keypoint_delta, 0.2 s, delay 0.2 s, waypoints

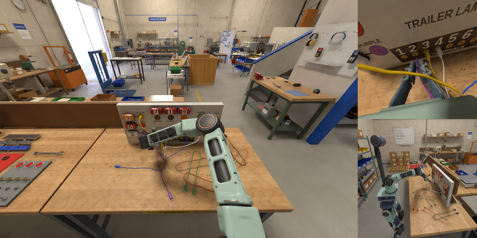R -176 650 654, 0 70 71, 100 -2 2, 13. Base. Head 0 34. Camera 728, 0 56 83, 100 0 0

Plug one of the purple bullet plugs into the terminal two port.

R498500504513500500487500500 B500500500 E497501
